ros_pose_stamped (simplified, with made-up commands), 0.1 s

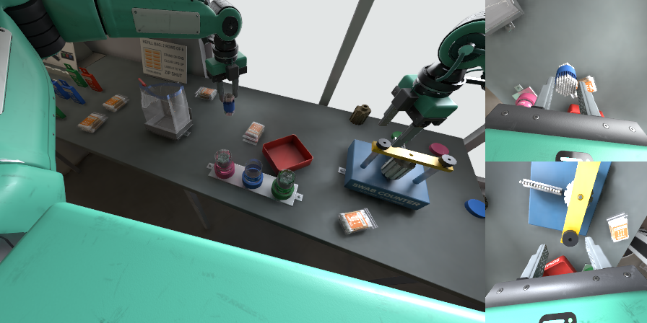R 541 -265 196, 0 0 -100, -97 -25 0, 63. L 640 191 157, 0 1 -100, 69 -73 -1, 38. Base. Camera 126 17 539, 56 14 -81, 24 -97 0
right_pose: {position: {x: 0.5410, y: -0.2649, z: 0.1959}, orientation: {x: -0.790, y: 0.613, z: 0.000, w: 0.001}}
right_gripper: {position: 0.0627}
left_pose: {position: {x: 0.6404, y: 0.1907, z: 0.1574}, orientation: {x: -0.929, y: -0.371, z: 0.000, w: 0.005}}
left_gripper: {position: 0.0378}
base: {forward: 0.0000, left: 0.0000, turn_left: 0.000}

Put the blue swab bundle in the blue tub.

right_pose: {position: {x: 0.5670, y: -0.3127, z: 0.1969}, orientation: {x: -0.790, y: 0.613, z: -0.003, w: 0.000}}
left_pose: {position: {x: 0.6025, y: 0.1519, z: 0.1645}, orientation: {x: -0.929, y: -0.370, z: 0.003, w: 0.003}}
left_gripper: {position: 0.0351}
base: {forward: 0.0000, left: -0.0001, turn_left: 0.000}
